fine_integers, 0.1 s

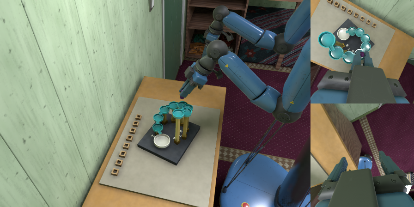R 523 -200 153, 17 0 -98, 0 -100 0, 94. L 477 241 224, 44 24 -87, 50 -87 1, 12. Camera 175 1003 935, 36 -63 -69, -88 -47 -3
52349,-20035,15301,-31260,-58,-2734,9400,47662,24077,22415,-28175,-7610,-7592,1227

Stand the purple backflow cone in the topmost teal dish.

52335,-20029,15315,-31264,-58,-2737,9400,46699,28444,24584,-28109,-7574,-7550,955
